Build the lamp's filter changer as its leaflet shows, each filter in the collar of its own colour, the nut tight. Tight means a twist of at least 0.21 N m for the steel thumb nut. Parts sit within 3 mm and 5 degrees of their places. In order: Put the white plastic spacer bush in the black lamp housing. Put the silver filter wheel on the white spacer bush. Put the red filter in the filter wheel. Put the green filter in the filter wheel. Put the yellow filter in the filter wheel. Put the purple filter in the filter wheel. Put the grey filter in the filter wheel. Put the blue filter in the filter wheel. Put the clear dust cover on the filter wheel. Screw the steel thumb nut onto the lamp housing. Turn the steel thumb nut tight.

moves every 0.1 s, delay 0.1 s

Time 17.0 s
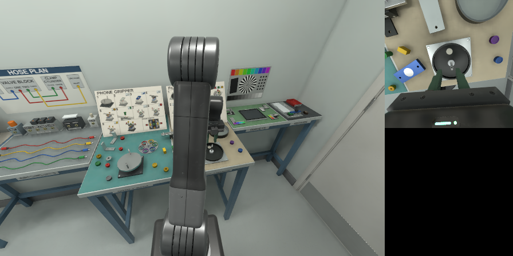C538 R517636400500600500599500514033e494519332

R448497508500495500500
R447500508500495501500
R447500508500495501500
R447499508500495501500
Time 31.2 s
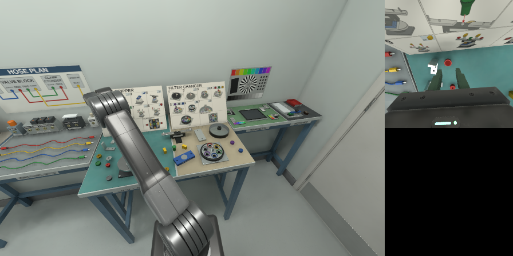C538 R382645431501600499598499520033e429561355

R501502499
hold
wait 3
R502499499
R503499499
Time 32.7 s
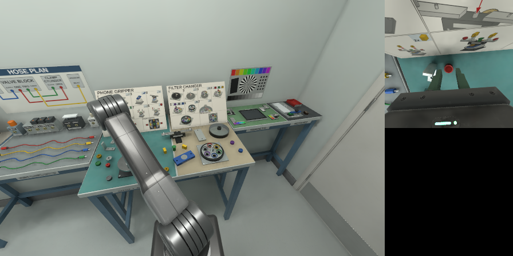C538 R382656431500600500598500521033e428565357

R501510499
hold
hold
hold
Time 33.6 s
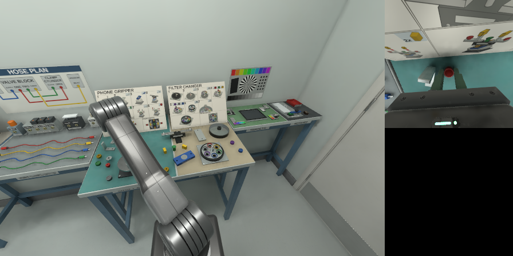C538 R382659431500600500598500521024e427566357

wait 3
R501482500
R502464499
R508452498
R516453497
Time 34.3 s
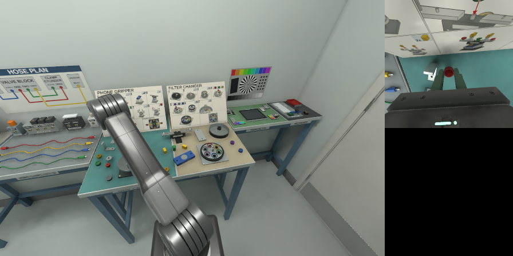C538 R383647430500600500598500521024e430560355

R531465495
R545480492
R553490491
R555496491
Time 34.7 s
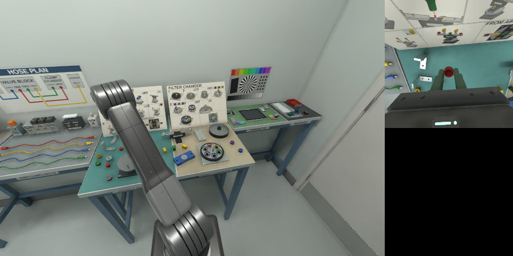C538 R400636428500600500598500521024e441546351

R555499491
R555499491
R555499491
R555499491
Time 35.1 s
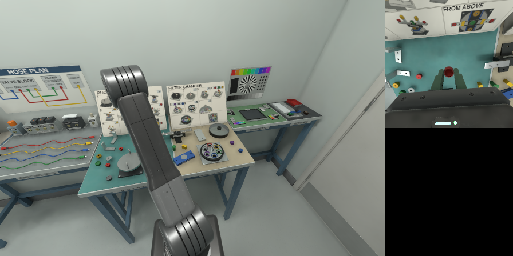C538 R424636424500600500598500521024e454536347

R555499491
R555499491
R555499491
R555499491
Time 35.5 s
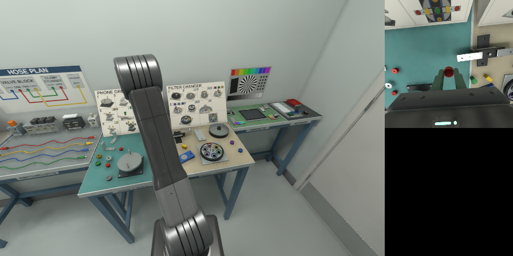C538 R447636421500600500598500521024e465529344

R555499491
R554499491
R554499491
R555499491
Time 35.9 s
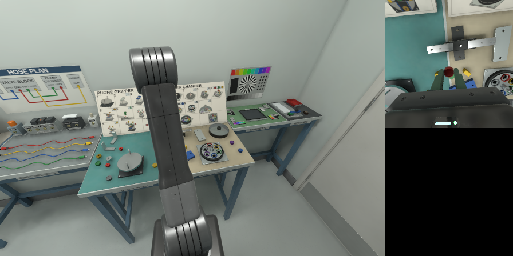C538 R471636417500600500598500521024e476525341

R555499491
R554499491
R554500491
R554500491
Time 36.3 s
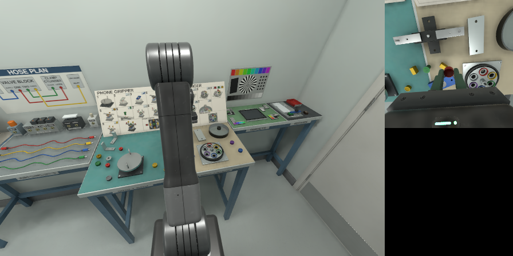C538 R494636414500600500598500521024e486523339

R554501491
R552503491
R546512492
R537521493
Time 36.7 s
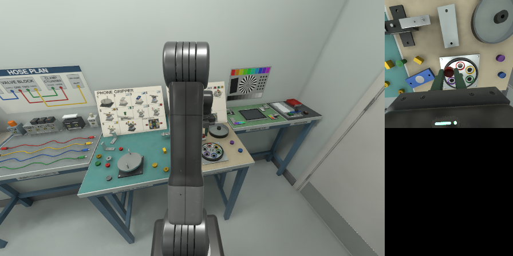C538 R516639410500600500598500521024e495523340

R522524495
R509520498
R502510499
R500503499500500500500
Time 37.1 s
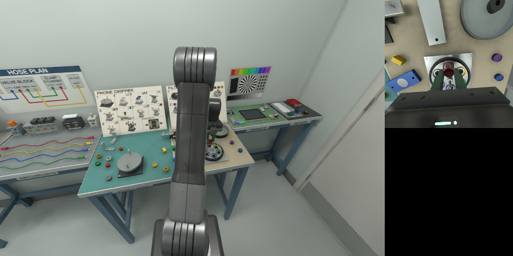C538 R522647409500600500598500521024e498526345

hold
hold
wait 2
R498499499
hold
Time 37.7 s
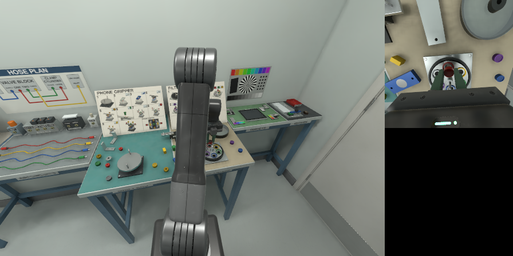C538 R522648409500600500598500521024e498526345

hold
hold
R499506499
R499512499
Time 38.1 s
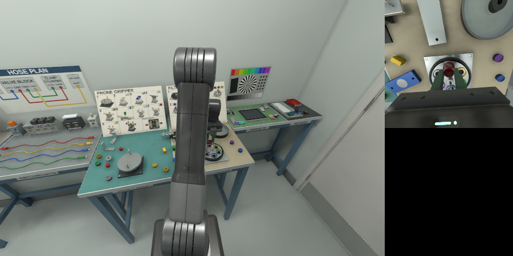C538 R522648409500600500598500521024e498527346

R500512499
R500509499
R500506498
R499503499
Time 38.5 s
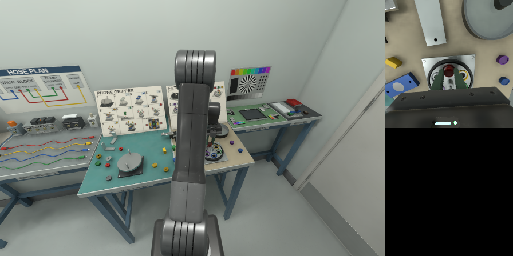C538 R522653409500600500598500521024e498528348

R500501499
hold
hold
hold
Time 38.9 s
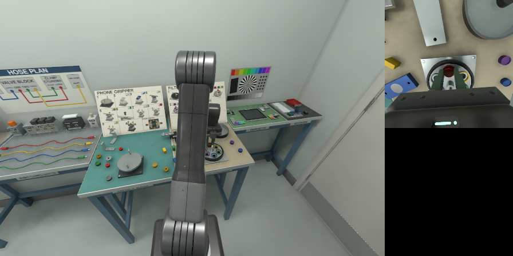C538 R522654409500600500598500521024e498529349

R499499499500500500510
R499499499500500500509
hold
hold
hold
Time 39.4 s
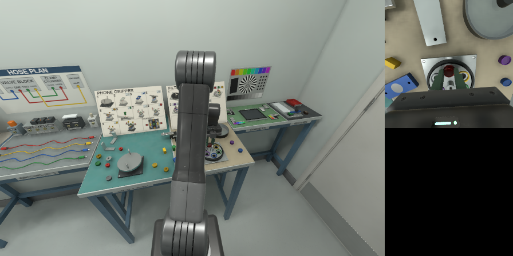C538 R522654409500600500598500521033e498529349

hold
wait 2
R500482499
R498464499
R490455497
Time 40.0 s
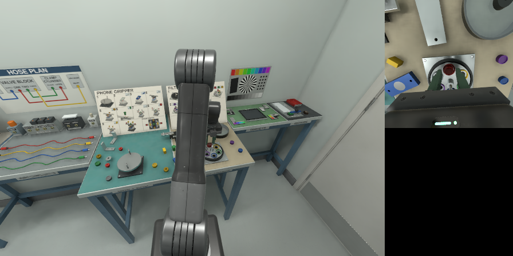C538 R522646409500600500598500521033e498526344

R478457495
R463470492
R451485490
R446495489
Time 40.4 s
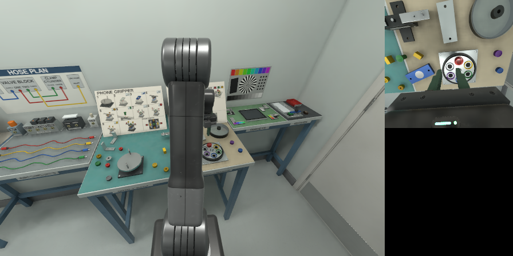C538 R507633406500600500598500521033e491520333

R445499488
R445500488
R445499488
R445500488
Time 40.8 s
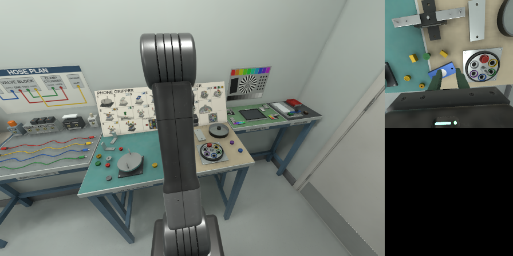C538 R483633402501600500598499521033e482518328

R445500488
R445499489
R445499489
R445500489
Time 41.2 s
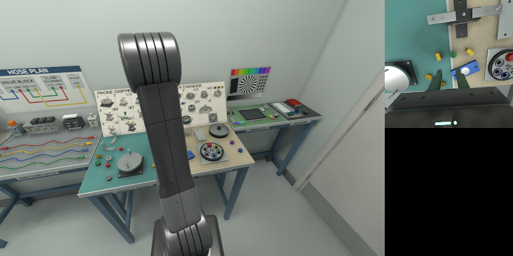C538 R459633397501600500598499521033e474518325

R445500489
R445500489
R446500488
R446499488
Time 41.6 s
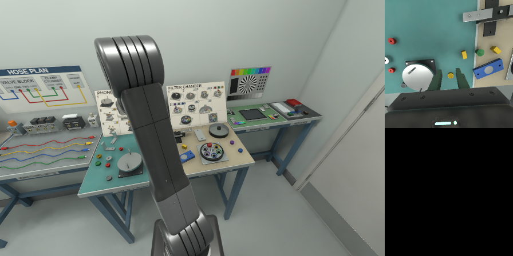C538 R435633392501600500598499521033e465519324

R446499488
R445499489
R445499489
R446500489
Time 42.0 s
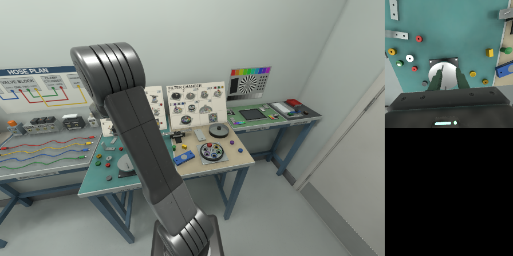C538 R411633388501600500598499521033e454523324

R446500489
R446499489
R446499489
R447501488
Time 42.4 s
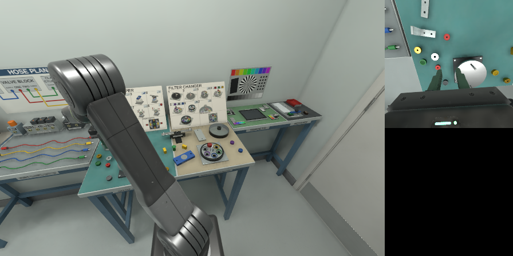C538 R387633383501600500598499521033e442529324

R449506489
R458518491
R469528493
R484528496
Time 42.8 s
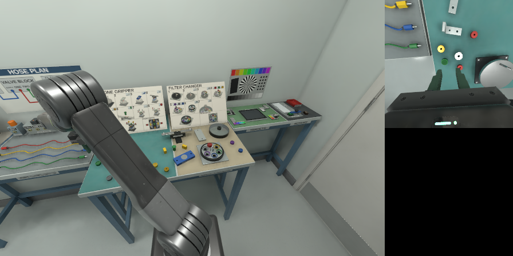C538 R369640379501600500598499521033e429538325

R496521499
R501511499
R501503499
hold
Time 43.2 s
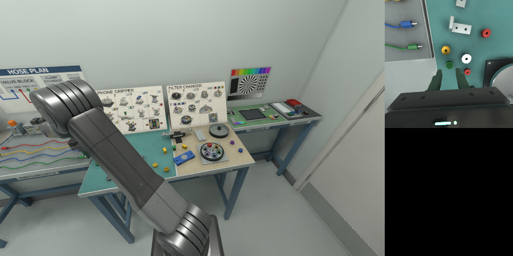C538 R367646379500600500598500521033e427540326

hold
hold
R502499500
R503499500
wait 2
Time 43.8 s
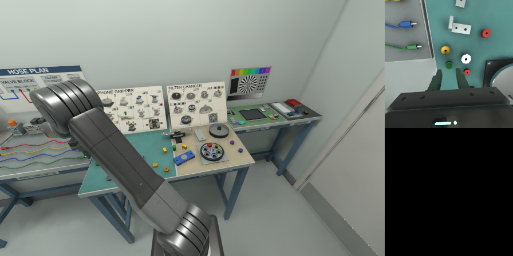C538 R368646379500600500598500521033e427540326

R501499499
hold
R501500499
R502509499
R502518499
R501524499
R501524499
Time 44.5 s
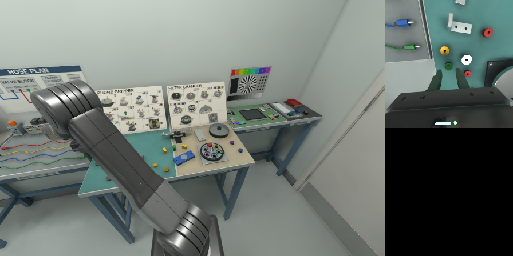C538 R368652379500600500598500521033e425543327

R501518499
R501510499
R501503499
hold
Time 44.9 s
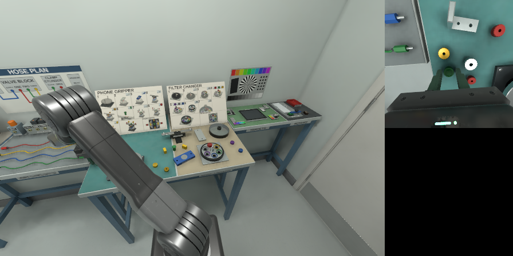C538 R368659379500600500598500521033e423545328

hold
R501499499500500500467
hold
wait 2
R501499500
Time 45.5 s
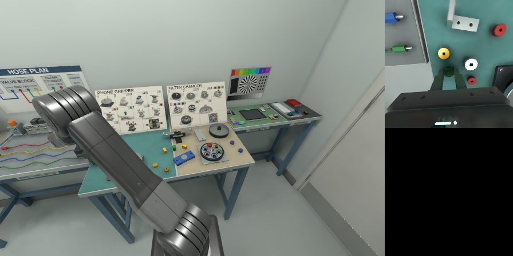C538 R368659379500600500598500521025e423545328

hold
hold
hold
R501482499
R501464499
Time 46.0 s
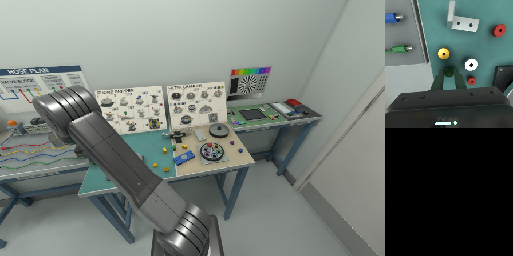C538 R368657379500600500598500521024e424544328

R501451499
R504449500
R519454501
R535465503
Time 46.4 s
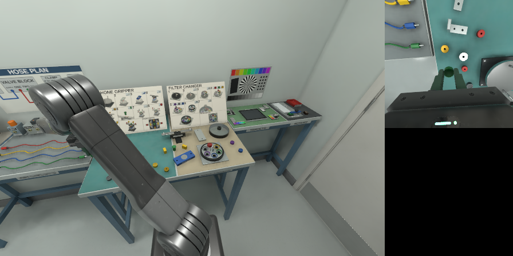C538 R371636379500600500598500521024e432535324

R547479504
R553491505
R556498505
R556499505
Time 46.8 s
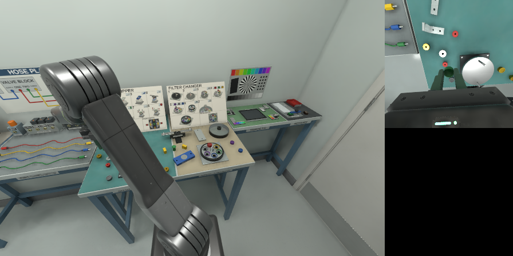C538 R393631382500600500598501521024e446526322

R555499505
R555499505
R556500505
R556499505
